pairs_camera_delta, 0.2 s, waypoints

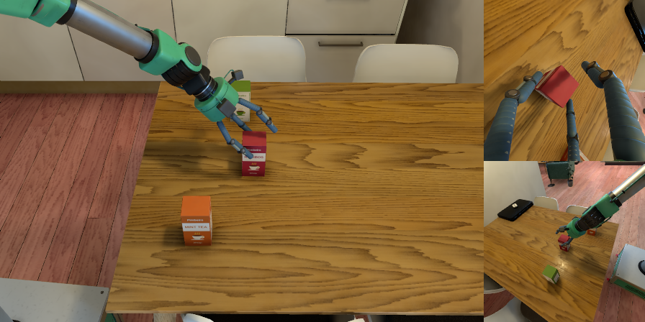R 42 -61 1151, 63 55 55, 78 -44 -45, 94. Camera 1640, 1 -71 -71

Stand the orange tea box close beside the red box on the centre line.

position x=-4 y=-14 z=-23 rotation rx=+0.0 ry=+0.0 rz=+0.0 grip=+34
